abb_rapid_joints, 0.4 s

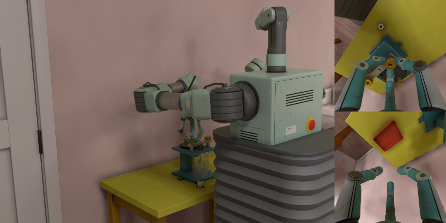R joints 63 61 -45 130 -165 139 159, 456 -342 247, 39 -12 -92, 86 41 31, 39, tips 0 -28 146, 23 14 146, -23 14 146. L joints 86 8 -84 92 -134 117 117, 475 -35 185, 0 0 -100, 29 96 0, 22, tips 0 19 146, 16 -10 146, -16 -10 146. Torso joints 397. Base. Camera -829 1146 661, 76 -62 -20, -63 -77 -3
T_ROB_R: MoveAbsJ [62.6,61.3,-44.9,130.1,-164.7,138.7,159.3], vmax, fine, tool0;
T_ROB_R: g_MoveTo 38.9;
T_ROB_R: Set_thumb [0.0,-28.0,146.3];
T_ROB_R: Set_index [23.4,13.9,146.3];
T_ROB_R: Set_middle [-23.4,13.8,146.3];
T_ROB_L: MoveAbsJ [86.0,8.1,-84.1,91.6,-133.6,117.3,117.1], vmax, fine, tool0;
T_ROB_L: g_MoveTo 21.8;
T_ROB_L: Set_thumb [0.0,18.6,146.4];
T_ROB_L: Set_index [16.4,-9.9,146.5];
T_ROB_L: Set_middle [-16.3,-9.8,146.4];
Set_torso [397.2];
Set_base [0.0,0.0,0.0];

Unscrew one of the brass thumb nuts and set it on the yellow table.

T_ROB_R: MoveAbsJ [62.8,61.4,-44.9,130.1,-164.7,138.9,159.2], vmax, fine, tool0;
T_ROB_R: g_MoveTo 39.6;
T_ROB_R: Set_thumb [0.0,-28.3,146.4];
T_ROB_R: Set_index [24.0,14.7,146.7];
T_ROB_R: Set_middle [-24.0,14.7,146.7];
T_ROB_L: MoveAbsJ [80.8,7.1,-75.9,91.6,-146.1,129.4,164.1], vmax, fine, tool0;
T_ROB_L: g_MoveTo 6.8;
T_ROB_L: Set_thumb [0.0,10.2,142.6];
T_ROB_L: Set_index [5.7,-3.4,140.5];
T_ROB_L: Set_middle [-6.4,-2.7,141.2];
